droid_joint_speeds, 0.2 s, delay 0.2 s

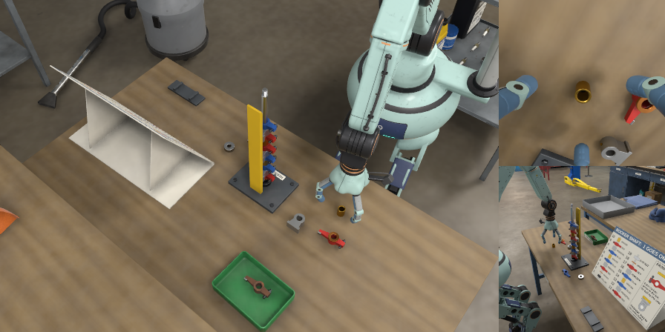R joints -4 23 125 -2 22 14, 362 29 62, 0 0 -100, 99 -13 0, 97, tips 0 -57 147, 49 29 147, -49 28 146. Torso joints 205. Base. Camera 1076 217 1171, -49 -33 -80, -53 85 -2

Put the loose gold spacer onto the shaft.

[0.01, 0.10, 0.00, 0.00, -0.11, -0.01, 0.50, 0.000, 0.023, 0.000, -0.024, -0.014, 0.000, 0.025, -0.013, 0.000, 0.000, 0.000, 0.000, 0.00]
